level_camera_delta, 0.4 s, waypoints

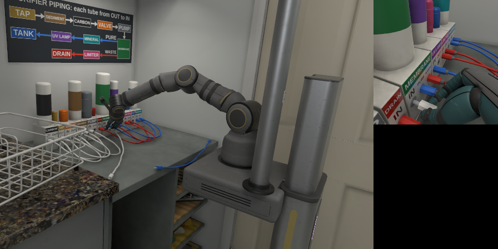R -327 395 1304, -61 75 24, 51 14 85, 2, tips 14 30 105, 13 51 105, 6 38 53. Base. Camera 447, 2 26 97, 100 -9 0

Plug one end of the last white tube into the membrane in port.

R486498505501498501498t504526488i505476489m500500500
